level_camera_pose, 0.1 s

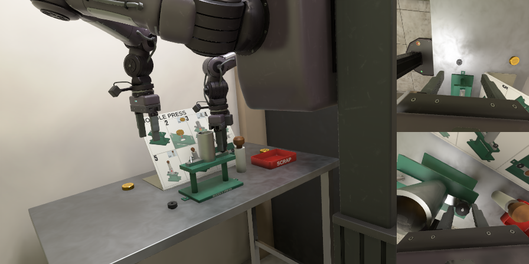R 57 276 1066, 0 100 0, 38 0 92, 39. L -170 172 893, 0 100 1, -58 -1 82, 82. Base. Camera 421, -2 20 98, 99 11 0
R514569517500600500538500592039 L458543473500600501442499582082 B500500500

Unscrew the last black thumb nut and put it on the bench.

R514569517500600500539500592015
